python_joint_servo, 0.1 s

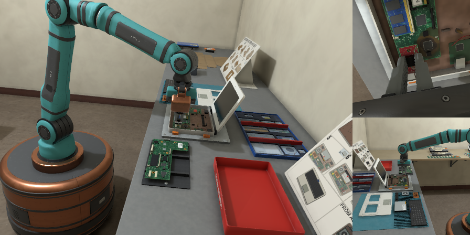R joints -49 8 99 0 72 70, 505 503 42, 0 1 -100, 36 93 0, 13. Camera 1367 155 478, -84 33 -43, 32 94 9
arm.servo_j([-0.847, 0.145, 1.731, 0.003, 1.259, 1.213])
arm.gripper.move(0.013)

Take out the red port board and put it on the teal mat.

arm.servo_j([-0.927, 0.110, 1.755, 0.003, 1.270, 1.293])
arm.gripper.move(0.009)
